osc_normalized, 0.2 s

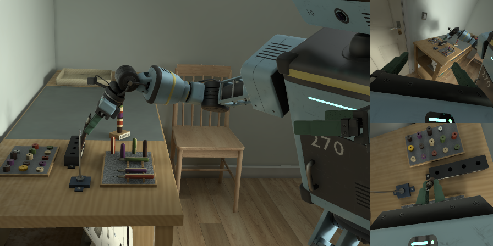R 380 -740 128, 49 -30 -82, -53 -85 0, 14. L 405 110 393, 21 -95 -23, -98 -21 -5, 110. Base. Camera 1001 497 587, -61 -74 -30, -78 62 6

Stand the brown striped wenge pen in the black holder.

[0.067, -0.093, 0.014, -0.120, -0.171, -0.002, 1.00, 0.000, 0.000, 0.000, 0.000, 0.000, 0.000, -1.00, 0.000, 0.000, 0.000]
